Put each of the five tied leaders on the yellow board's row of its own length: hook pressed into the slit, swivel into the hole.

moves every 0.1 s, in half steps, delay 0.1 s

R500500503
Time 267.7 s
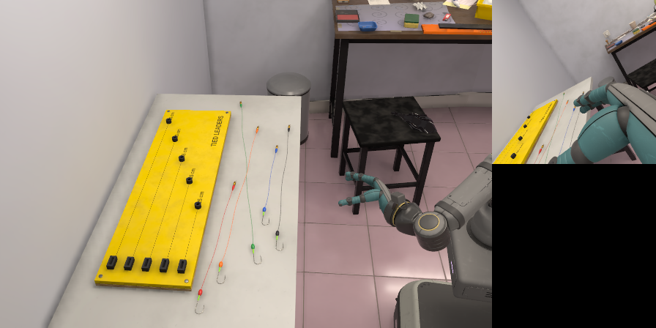C539 R551693460406517531531501595081t513490603i518589604m503590605e649666463

Rm500499500
Ri498500500m500484499
Ri496500500m500463488
Ri496500500m501453468
Ri497500500m502465463
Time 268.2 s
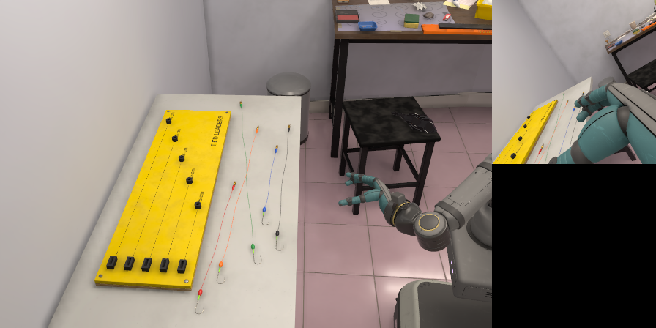C539 R551693460406517531531501595073t513490603i515589604m503562599e649666463

hold
hold
Rm500498494
Rm500500495
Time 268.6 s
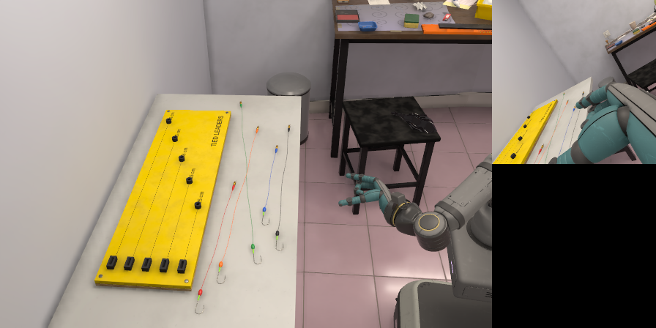C539 R551694460406517531531501595061t513490603i513589604m505537566e649666463

R499496501
R499490501e500490500
R499480501e500480500
R500468503e500468500
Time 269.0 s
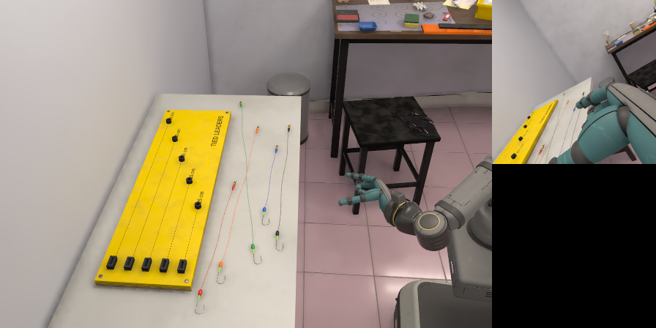C539 R551693460406517531531501595061t513489603i513589604m505537562e649666463

R500458503e500458500
R500446503e501450501
R500438503e501446501
R500436503e501446501
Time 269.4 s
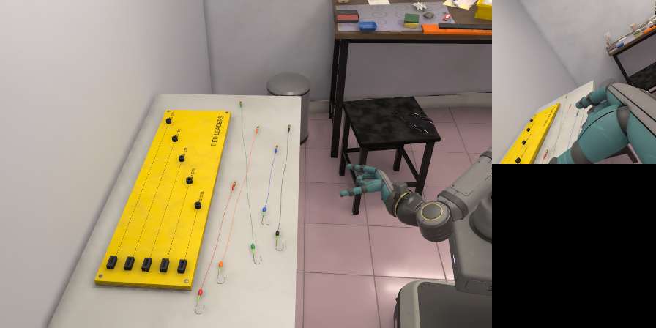C539 R551685460406517531531501595061t513489603i513589604m505537562e649660463

R500442503e501446501
R499442501e499446501
R499444501e499446501
R499446501e500446500
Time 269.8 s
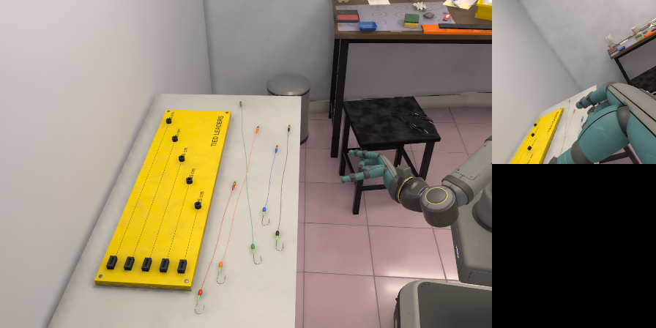C539 R551675460406517531531501595061t513489603i513589604m505537562e649650463

R500448503e500446500
R500446503e500446500
R500446503e500446500
R500446503e500446500
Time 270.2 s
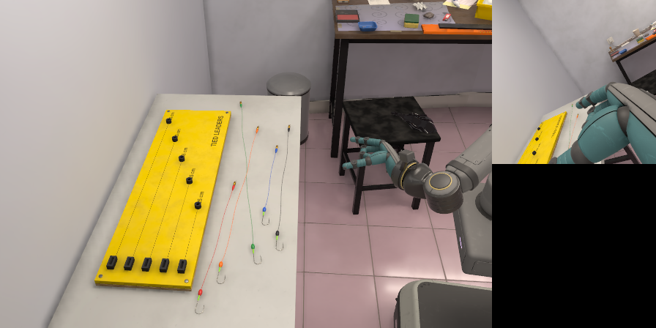C539 R551666460406517531531501595061t513489603i513589604m505537562e649641464

R499448501e500446500
R499446501e500446500
R499444501e500446500
R500444503e500446500
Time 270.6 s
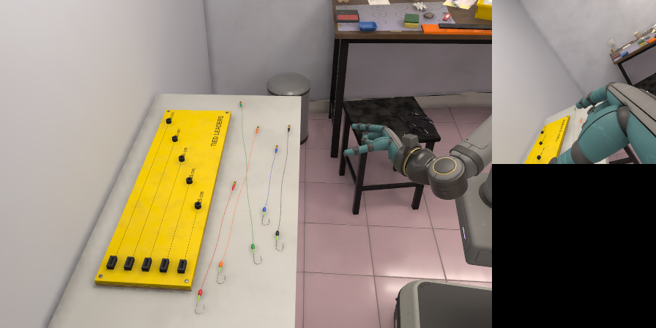C539 R551657460406517531531501595061t513489603i513589604m505537562e649632464

R500444503e500446500
R499446504e500446500
R499446504e500446500
R500446503e500446500
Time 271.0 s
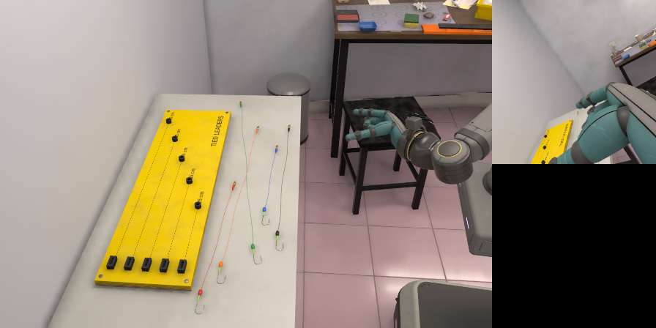C539 R551647460406517531531501595061t513489603i513589604m505537562e649623464

R500446503e500446500
R500446503e500446500
R500446503e500446500
R499448501e500446500
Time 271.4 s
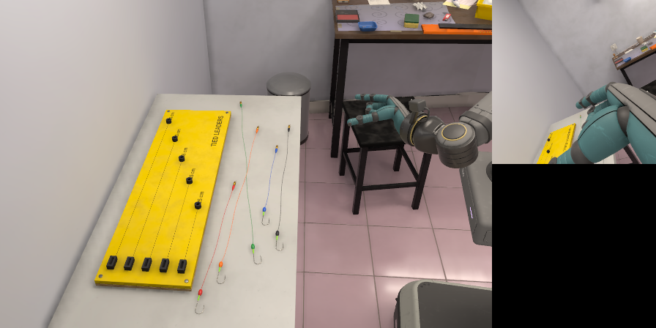C539 R551638460406517531531501595061t513489603i513589604m505537562e649613464

R499452501e500448497
R500460503e499452496
R500472503e500464497
Re499480499
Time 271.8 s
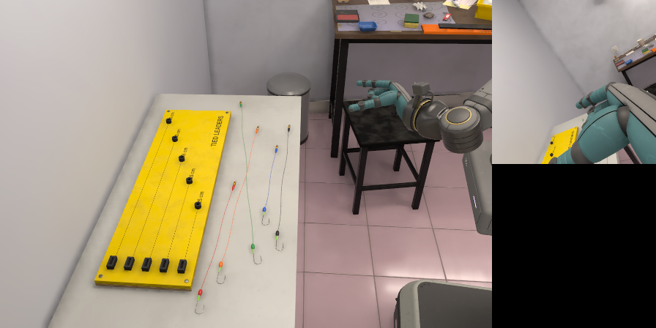C539 R551630460406517531531501595061t513489603i513589604m505537562e649605463

hold
hold
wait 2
R497504500496498501500
R491518495493492504500
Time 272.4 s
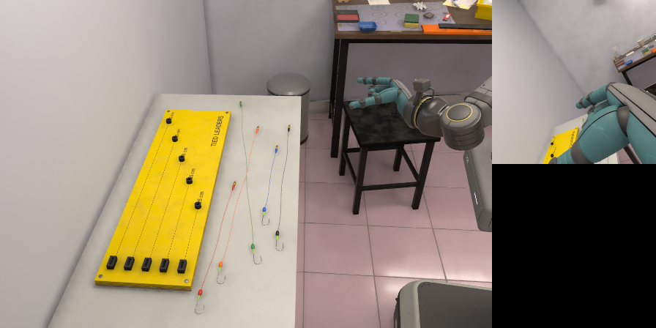C539 R551629460406517531531501595061t513489603i513589604m505537562e649602463

R484538485486486509500
R478558476478480512500e502506483
R472578468471474513500e504508479
R470592462466468512500e504510476
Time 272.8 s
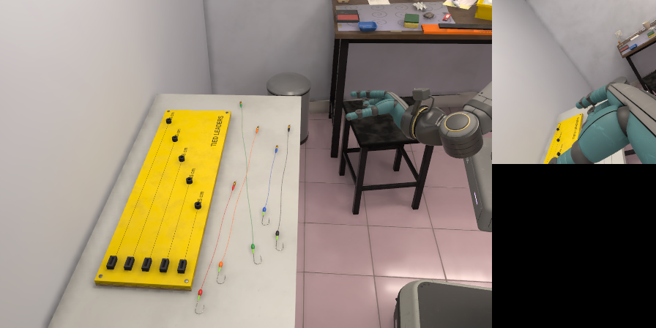C539 R548636456403515521523511597061t513489603i513589604m505537562e648603462

R468606461462464508500e501510479
R468618461456460502500e501512479
R475632462450458494500e500512477
R489646462445458486500e501514476
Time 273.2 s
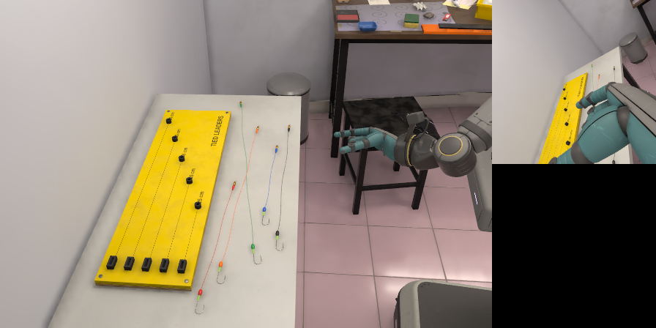C539 R542655448401512497502534594061t513489603i513589604m505537562e648605458

R508658466437462476500e501514476
R528666468433468466500e501518473
R545666471436472457500e501522467
R550656465447472449500e502534455
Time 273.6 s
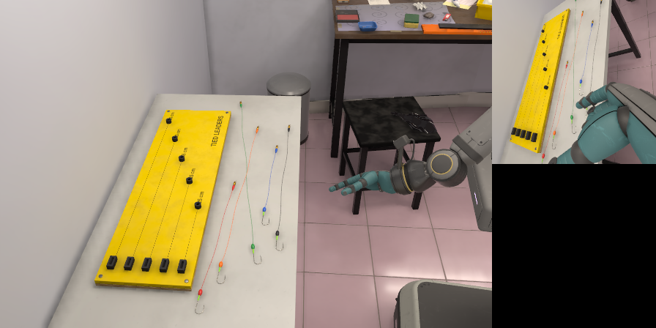C539 R544682441406518471490565575061t513489603i513589604m505537562e649608453

R547642462469468445500e503552436
R540622467498464445500e508570425
R538606489524468446500e511582422
R539588523546478447500e518590426
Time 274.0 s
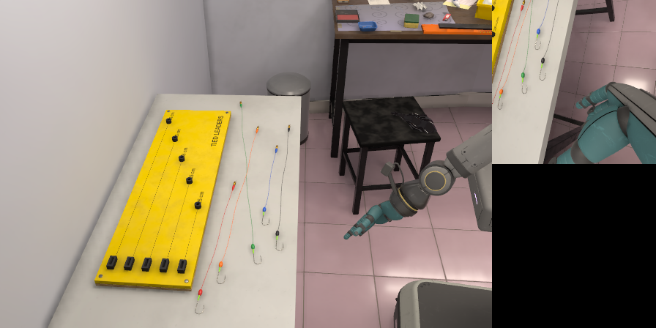C539 R551706433422539450499578563061t513489603i513589604m505537562e649616443

R539564554560492452500e523592433
R534538577569504460500e524590443
R527508590574514472500e526584453
R520482592575520483500e525578463
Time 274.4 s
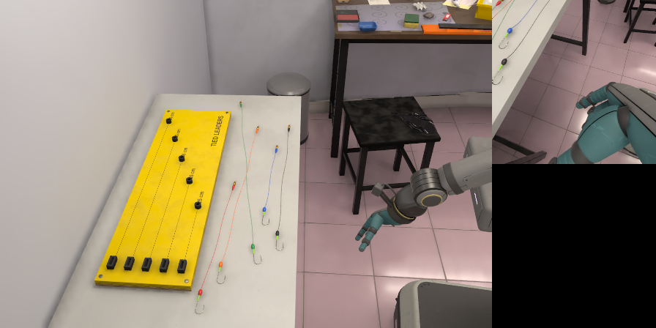C539 R558718442440572466513551585061t513489603i513589604m505537562e653631431

R513460585571522496500e522570471
R507450571564520503500e521560478
R504448554551518507500e515550484
R502458535538512509500e514540488
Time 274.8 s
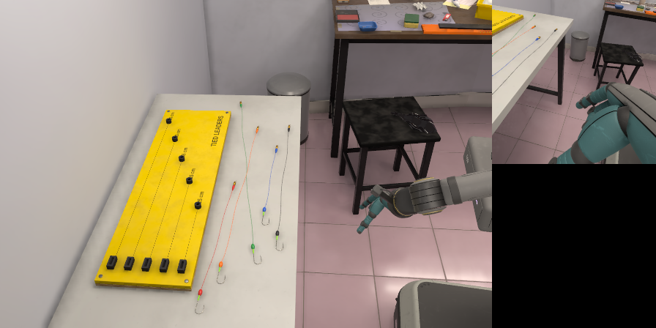C539 R561712457441580505526513596061t513489603i513589604m505537562e656642426

R500472523524508507500e506522494
R499486510e503512497
hold
hold
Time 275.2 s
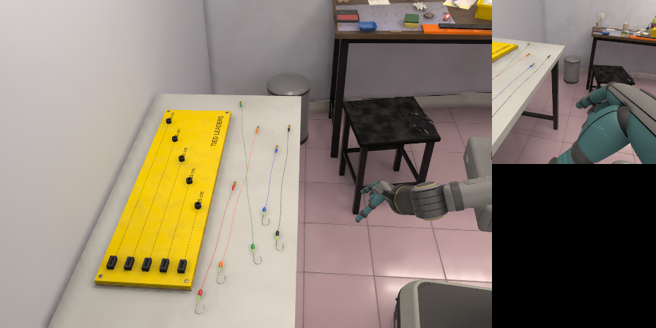C539 R561707461438577519530501595061t513489603i513589604m505537562e658647424

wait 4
R499500504
hold
hold
hold
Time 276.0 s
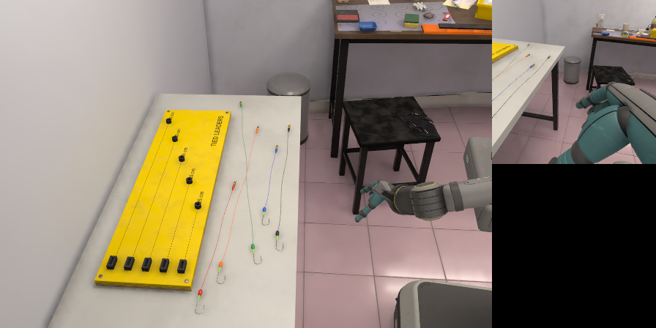C539 R561707461438577519530501595061t513489603i513589604m505537562e658647424

B501500500
B505503501
B513507503
R497500500 B523512504
B532516506
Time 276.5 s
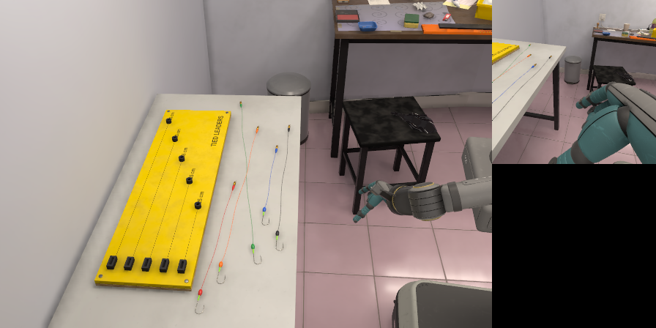C539 R559707460438576518529501596061t513489603i513589604m505537562e655647423

B540520507
B546524509
B552527510
B556529510
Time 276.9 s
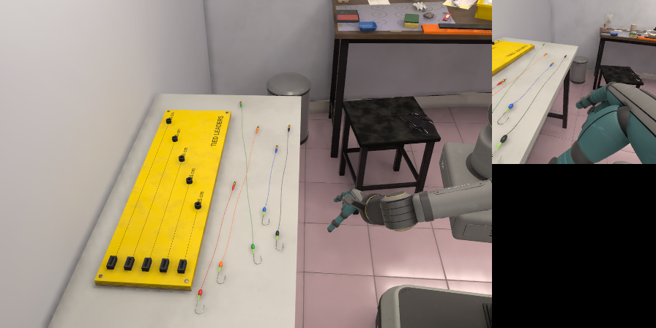C539 R541707453438577517527501596061t513489603i513589604m505537562e639647418

B559530511
B560531511
B560531511
B559530511
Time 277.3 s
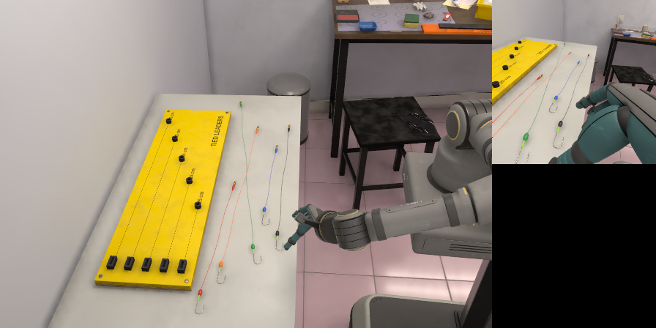C539 R515707440437577515524501597061t513489603i513589604m505537562e614647409

B556529511
B551526510
B545523508
B538520507
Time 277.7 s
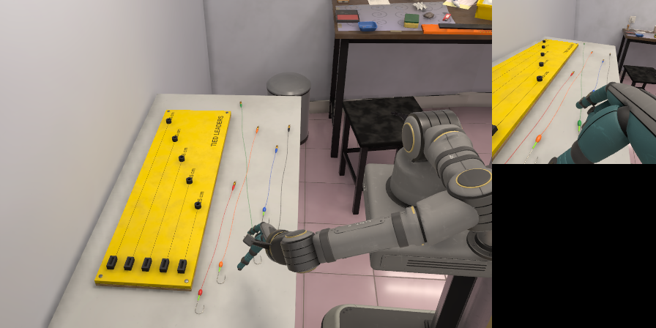C539 R490707427437577513521501598061t513489603i513589604m505537562e590647399

B530516506
B521511504
B512506502
hold
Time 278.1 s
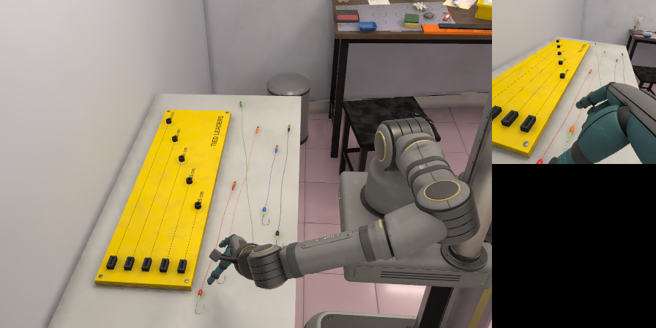C539 R476707420437577512519501598061t513489603i513589604m505537562e577647394

hold
hold
hold
hold
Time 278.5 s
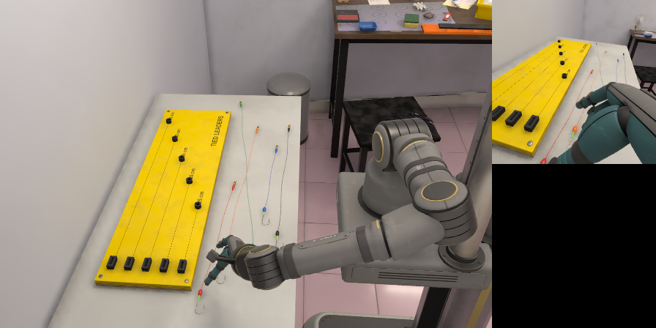C539 R476707420437577512519501598061t513489603i513589604m505537562e576647393

hold
R497502503499500499500t500501500i500499500
R494508503499500496500t500507501i500493501
R490514502498500493500t500510499i500489496
R487522502498500490500t500512494i500485489
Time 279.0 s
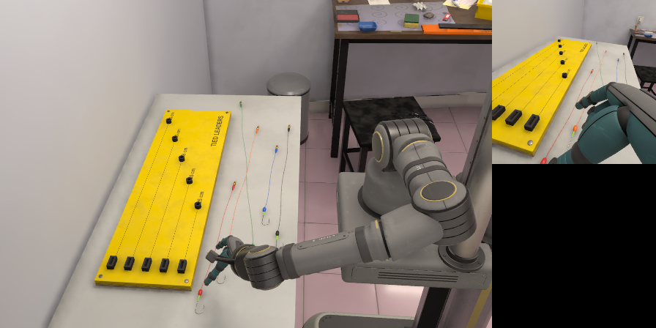C539 R475707420437577512519501598057t513492604i513586604m505537562e575647393

R484526502497500489500t500513487i500488487
R484528502498500487500t500510488i500490491
R484528502497500486500t500511492i501490497
R484530502497500486500t500510497i501490499
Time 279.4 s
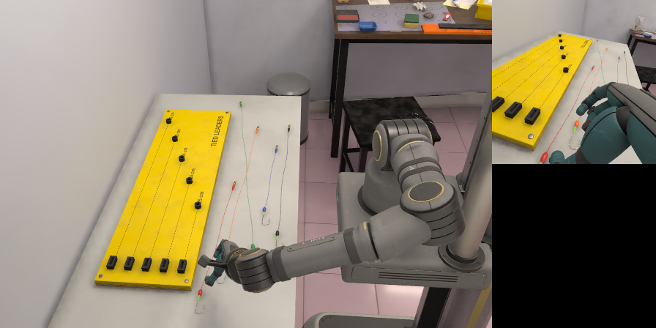C539 R473712419442581511519501598032t513508594i513568592m505537562e570647393

R483530503497500486500t501510499i501488500
R483530503498500487500t501510500i500495500
R483530503498500487500i501495500
R484530502497500486500t501505500
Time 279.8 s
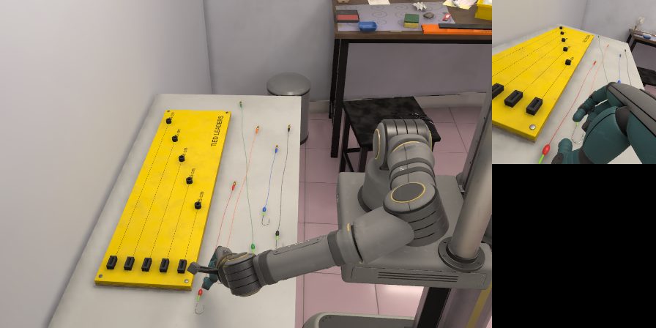C539 R471717420449585510520500598015t514519591i514556592m505537562e564648394

R484528502496500487500t500498499i501496499
R484526502497500489500t500503497i501490496m500500498
R487520502498500490500t500501500i499500500m500500501
R490514502498500493500t500504499i500497499m500499500
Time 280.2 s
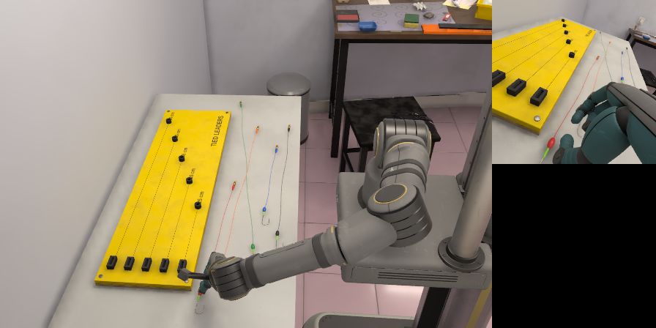C539 R468722419456589509520500598009t514523590i515551591m505537562e558650395

Rt500500501i499505502m500500501
R499504501
hold
hold
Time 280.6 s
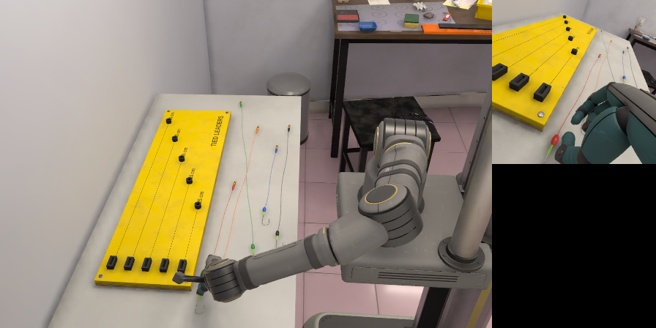C539 R467724419458591508520500598007t514525590i515552591m505536562e555651396

R499500501
hold
R494504500t500495500i500505500
R484512496t499490501i499510500
R473520493t499490501
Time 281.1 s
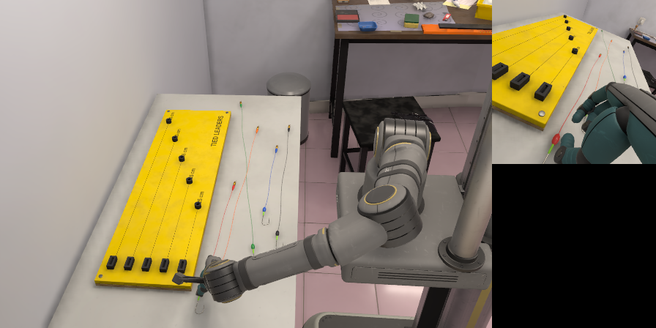C539 R467725419458591508520500598012t514523590i515556592m505537562e555651396

R463526489500498500500
R464530491t500498499
R473532493499496499500
R484534496499494499500
